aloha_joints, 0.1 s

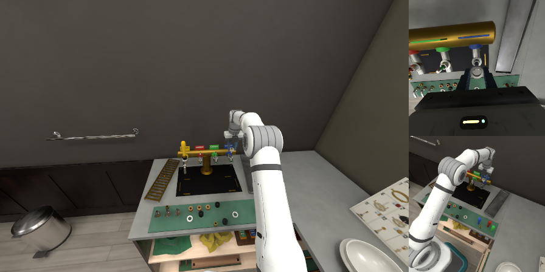R joints -7 46 62 0 72 -6, 733 79 273, 0 0 -100, 22 -98 0, 30. Torso joints 552. Base. Camera 12 162 806, 84 11 -53, 13 -99 0
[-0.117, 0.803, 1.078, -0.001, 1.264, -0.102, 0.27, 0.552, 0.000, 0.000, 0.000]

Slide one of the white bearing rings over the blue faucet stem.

[-0.117, 0.820, 1.107, -0.001, 1.217, -0.102, 0.00, 0.552, 0.000, 0.000, 0.000]
